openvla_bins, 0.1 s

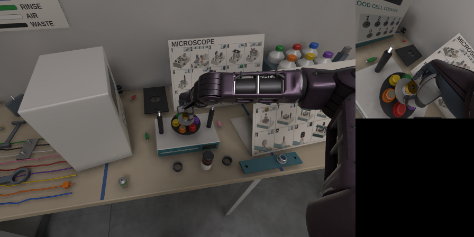R 29 -15 587, 0 67 74, -41 -68 61, 26, tips 13 13 104, 13 68 105, 5 37 62, -8 34 56, -18 33 50. Base. Head -12 48. Camera 563, 0 -67 -74

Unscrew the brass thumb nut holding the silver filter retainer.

128 128 128 128 128 128 71 128 128 128 128 125 128 128 128 128 128 128 128 128 128 128 128 128 128 128 128
